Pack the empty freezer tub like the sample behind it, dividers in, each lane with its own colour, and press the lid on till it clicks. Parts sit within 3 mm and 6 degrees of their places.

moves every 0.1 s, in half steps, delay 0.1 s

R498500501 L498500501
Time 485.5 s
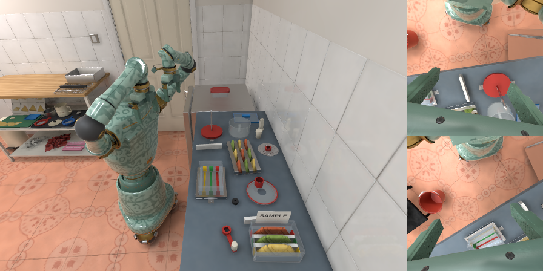C537 R432620451500600501540499592110e398596397 L455622506499600501540500592110e474599568

B501500501
B503499504
R500498500 L500498500 B507498509
B510497514
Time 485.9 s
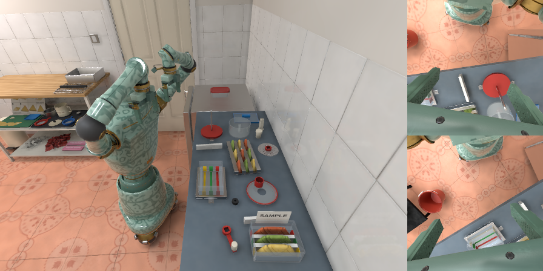C537 R433620451500600501540499592110e399597396 L455622506499600501539500592110e474599568

B513496518
B516495522
B519495525
B522494528
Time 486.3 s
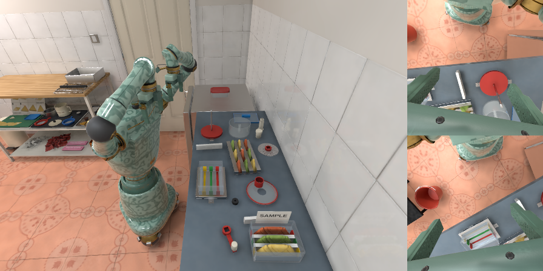C537 R441620451500600501534499594110e409596395 L460622507499600501534500594110e475599570

B523494530
B524493533
B525493534
B526493534
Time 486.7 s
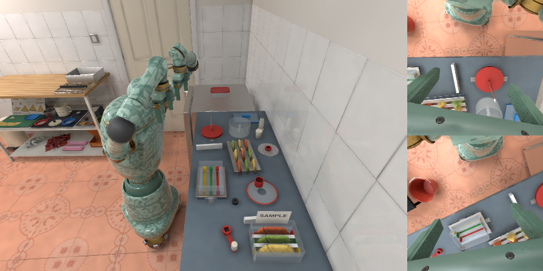C537 R454620451500600501526500597110e427596393 L468622509499600500525500597110e477599573

B526493534
B526493534
B525493533
B523494530
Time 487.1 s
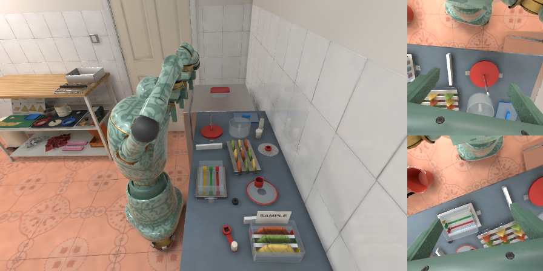C537 R469620453500600501516499599110e447596392 L477622512499600500516500599110e479599577

B521494528
B519495525
B516495522
B513496518
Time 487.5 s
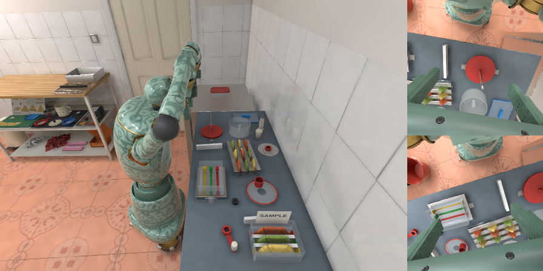C537 R481620456499600501507500600110e467596394 L484622515499600500507500600110e481599581

B510497514
B507498509
hold
hold
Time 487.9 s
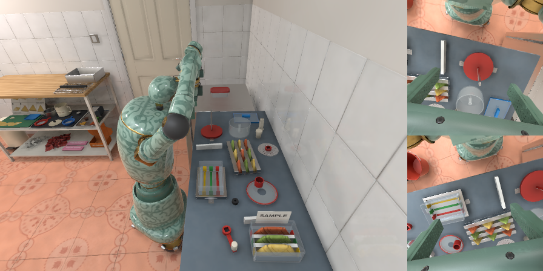C537 R485620458499600500504500600110e473596395 L486622517499600500504500600110e481599582

hold
hold
hold
hold
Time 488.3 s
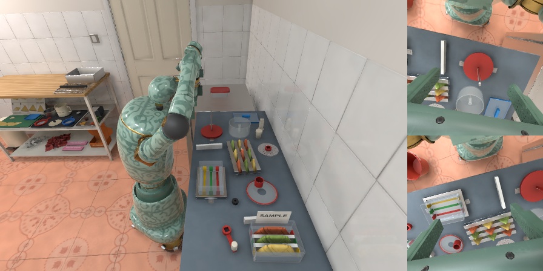C537 R485620458499600501504500600110e473596395 L486622517499600500504500600110e481599582

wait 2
R498494501 L498494501
R496480499e487478500 L496480499e485478501
R494464500499500498500e478460499 L494464500499500498500e477458502
R490450501e473448501 L491450499e473446501
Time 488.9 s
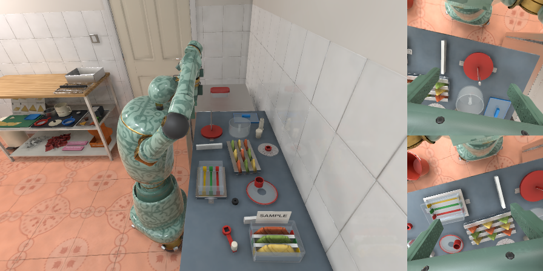C537 R485618458499600500505500600110e472595395 L486620517499600500504500600110e480597582

R494444502e472444506 L494444500e471444497
R500446500e474446505 L500446500e473446497
R502452499e478450504 L500452500e478450497
R500456500e482454502 L500456500e482454498
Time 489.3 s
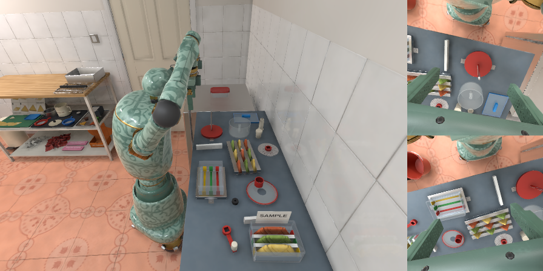C537 R484607458500600500504500600110e466583396 L485609517500600500504500600110e474586581

R500456500e484456504 L500456500e482454498
R500458500e486456503 L500458500e484456497
R502460499e486456503 L500458500e484456497
R502462499e486456503 L503462501e487456498
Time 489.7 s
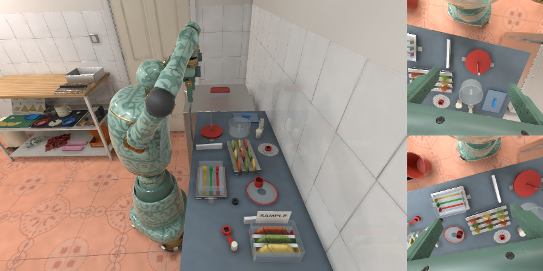C537 R484598458500600500504500600110e462574397 L485600517500600500504500600110e470576581

R503466501e490460501 L503466501e489460500
R503478501e496470499 L502478499501500502500e494468502
R503492501501500502500e499486498 L504492499
hold
